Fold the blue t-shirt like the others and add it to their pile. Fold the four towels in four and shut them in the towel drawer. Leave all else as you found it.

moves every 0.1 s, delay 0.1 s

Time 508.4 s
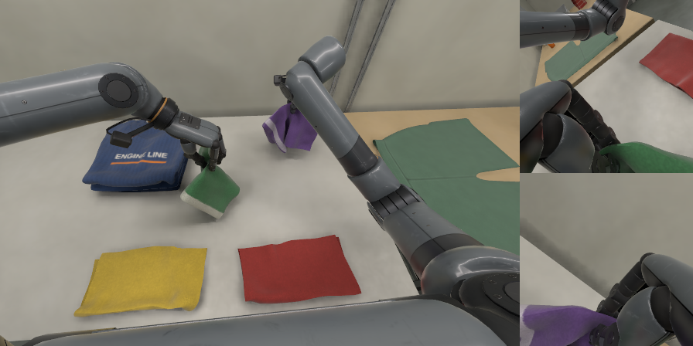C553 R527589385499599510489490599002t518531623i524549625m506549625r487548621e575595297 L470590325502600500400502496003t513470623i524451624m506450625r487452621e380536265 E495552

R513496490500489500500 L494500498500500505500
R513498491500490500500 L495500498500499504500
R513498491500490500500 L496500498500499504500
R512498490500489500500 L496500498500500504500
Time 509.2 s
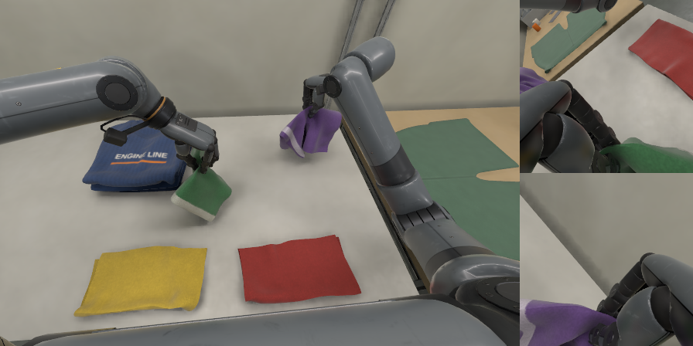C553 R538588376496599509457490590002t519531623i524550625m506549625r487548621e586597289 L466591323491600499401491495003t513470623i524451624m506450625r487452621e380534265 E495552

R512499489500490500500 L497501498500499504500
R512499488500489500500 L498501499500499504500
R512499489499490500500 L500501499500500504500
R511499490499491500500 L500501499500500503500
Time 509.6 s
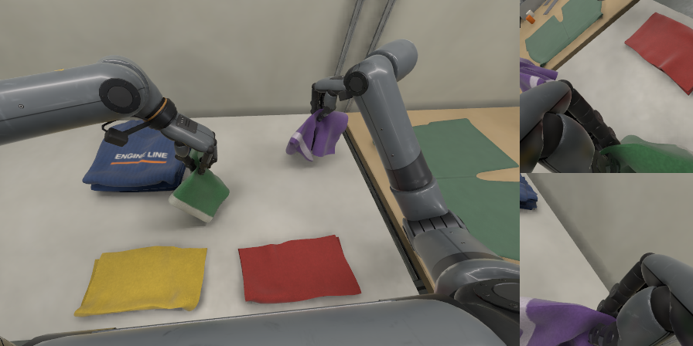C553 R543587371495599509444490582001t519531623i524550625m506548625r487548621e590598286 L465591323485599499401485495003t513470623i524451624m506450625r487452621e381534266 E495552

R508500493500493500500 L499500500500500502500
R505500495500495500500 L499500500500500502500
R502499497
hold
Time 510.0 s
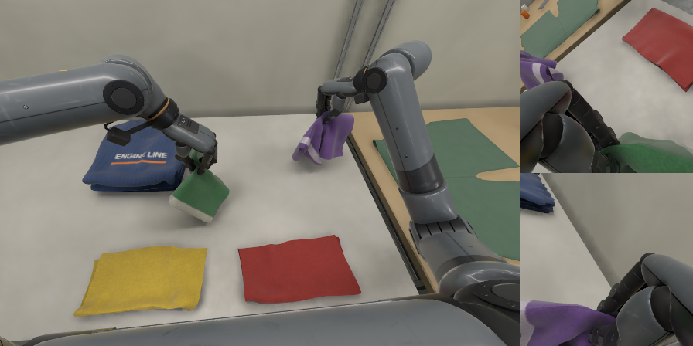C553 R545587369494599508438490578001t519531623i524550625m506548625r487548621e592598284 L464591323483599499402483494003t513470623i524451624m506450625r487452621e381534267 E495552

hold
hold
L501500500500500502500
L502501500500500504500
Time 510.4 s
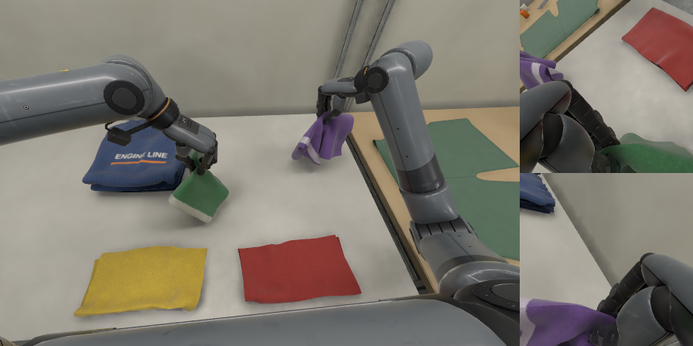C553 R545587369494599508438490578001t519531623i524550625m506548625r487548621e592598284 L465591323482598499402482494003t513470623i524452624m506450625r487452621e381534267 E495552

L503503500499500506500
L503503500499500508500
L504504500500500510500
L506505500500500511500
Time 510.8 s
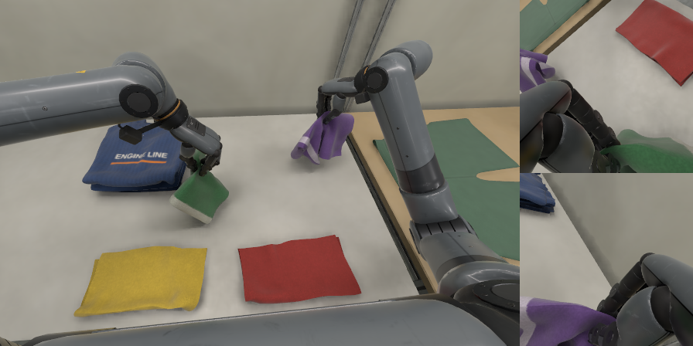C553 R545587369494599508438490578001t519531623i524550625m506548625r487548621e592598284 L466593323471596498404471495003t513470623i524452624m506450625r487452621e384534272 E495552

L507505500499500511500
L508505500499500511500e515497520
L508506500500500511500e517497520
L508507500500500512500e518497520
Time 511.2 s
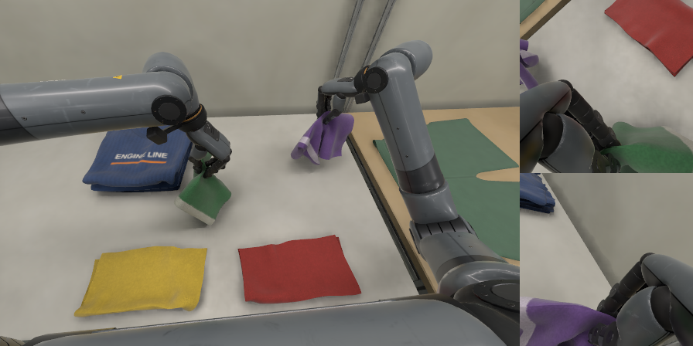C553 R545587369494599508438490578001t519531623i524550625m506548625r487548621e592598284 L468596323456590497411455495003t513470623i524452624m506450625r487452621e391534281 E495552

L510507500499500511500
L512507500499500511500
L513508500500500511500
L514509501500500511500
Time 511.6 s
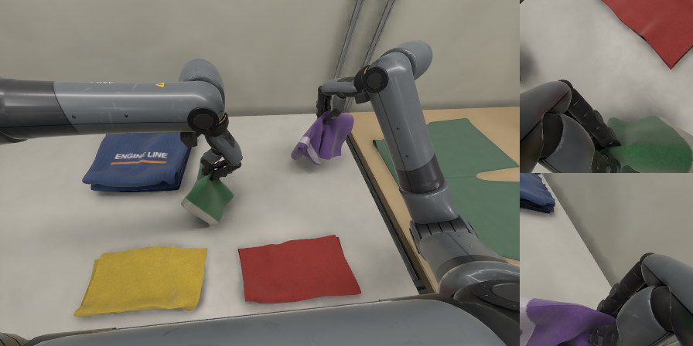C553 R545587369494599508438490578001t519531623i524550625m506548625r487548621e592598284 L473598323441581496419441495003t513470623i524452624m506451624r487452621e400534290 E495552

L515509501500500510500
L515508501500500508500
L514508500500500506500
L514509500500500504500
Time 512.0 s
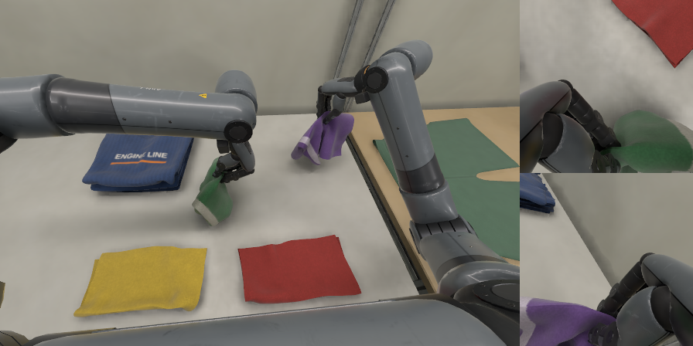C553 R545587369494599508438490578001t519531623i524550625m506548625r487548621e592598284 L479602324431573496427431495002t513471624i523453624m506451624r487452621e410535298 E495552

L514508501500500503500
L513507501500500503500
L510505501
L507504500500501501500
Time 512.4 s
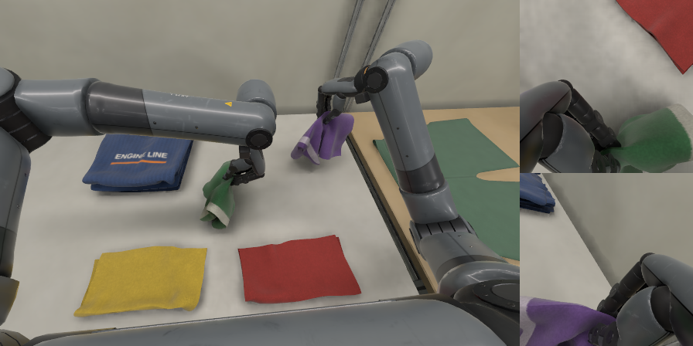C553 R545587369494599508438490578001t519531623i524550625m506548625r487548621e592598284 L484605324429570495430429496002t513471624i523453624m506451624r487452621e417537301 E495552

hold
L501500499
hold
hold
hold
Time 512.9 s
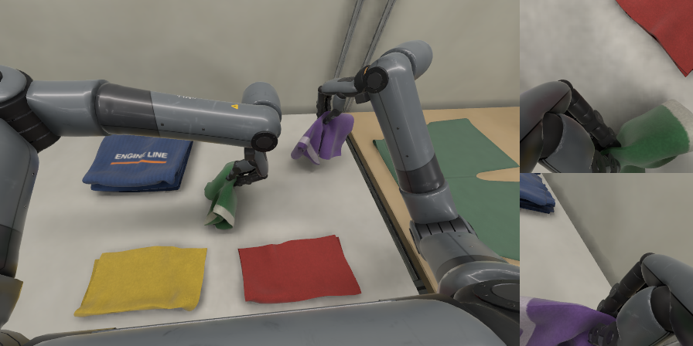C553 R545587369494599508438490578001t519531623i524550625m506548625r487548621e592598284 L485606324429570496430428496002t513471624i523453624m506451624r487452621e418537302 E495552

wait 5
L502501500
L505502500
L508503500
L510504501500499501500
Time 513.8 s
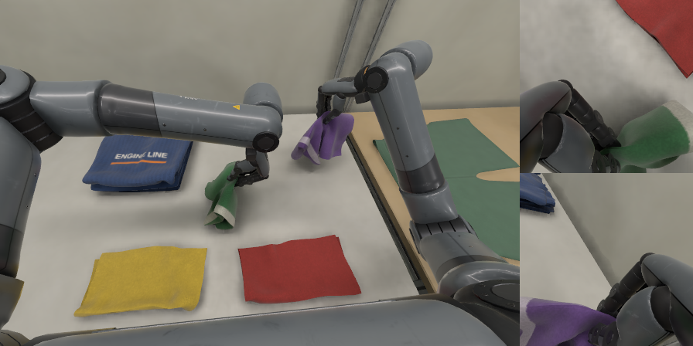C553 R545587369494599508438490578001t519531623i524550625m506548625r487548621e592598284 L487606324429570496430428496002t513471624i523453624m506451624r487452621e420538303 E495552

L513505501
L514506501
L514506501
L514506501e514501504
